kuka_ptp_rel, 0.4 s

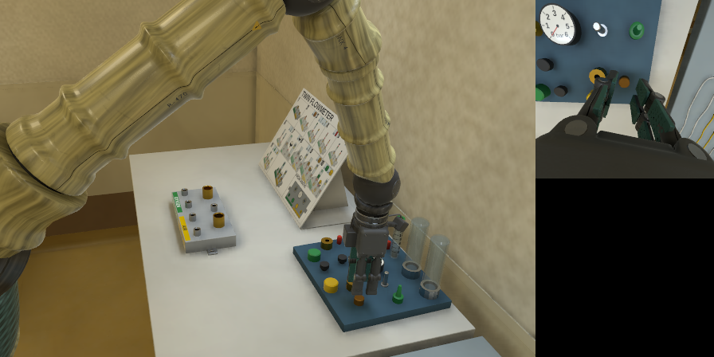R joints 137 27 -6 104 -29 -32 50, 694 -466 82, 0 0 -100, -74 -67 0, 32. Torso joints 692. Base. Camera -102 -822 743, 71 54 -45, 62 -78 3

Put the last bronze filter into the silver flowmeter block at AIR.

PTP_REL {A1 -0.73, A2 -0.03, A3 0.08, A4 -0.14, A5 0.02, A6 0.54, A7 0.02}
